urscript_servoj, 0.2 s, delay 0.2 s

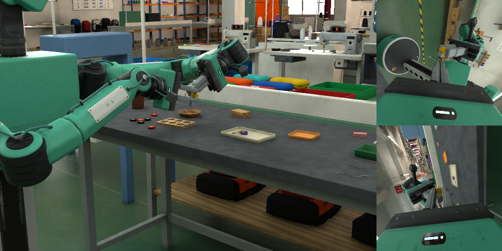R joints 77 -2 -72 100 52 -39 117, 469 333 202, 16 95 -27, -4 -26 -96, 16. L joints 65 84 -49 106 -30 89 19, 438 365 205, -14 -86 -49, -9 -49 87, 2. Torso joints 481. Camera 1403 -721 458, -65 72 -24, 74 67 -1
servoj([1.3510, -0.0361, -1.2651, 1.7383, 0.9084, -0.6790, 2.0403]) # right
rq_move(217) # right
servoj([1.1263, 1.4736, -0.8532, 1.8426, -0.5172, 1.5462, 0.3267]) # left
rq_move(251) # left
set_torso([0.481])

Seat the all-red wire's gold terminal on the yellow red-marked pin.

servoj([1.3507, -0.0367, -1.2658, 1.7381, 0.9092, -0.6781, 2.0397]) # right
rq_move(254) # right
servoj([1.2004, 1.4555, -0.9287, 1.8240, -0.5231, 1.5441, 0.3265]) # left
rq_move(255) # left
